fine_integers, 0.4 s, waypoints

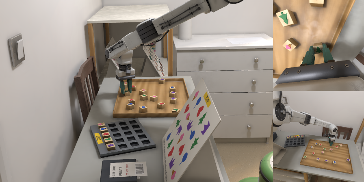R 804 -277 31, 0 0 -100, 89 45 0, 30. Base. Camera 611 1366 660, 8 -93 -36, -100 -7 -3
80410,-27730,3070,16424,26775,-37,2964,0,0,0

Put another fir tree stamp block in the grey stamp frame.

80338,-27699,3628,16417,26771,-28,0,-6,1,1
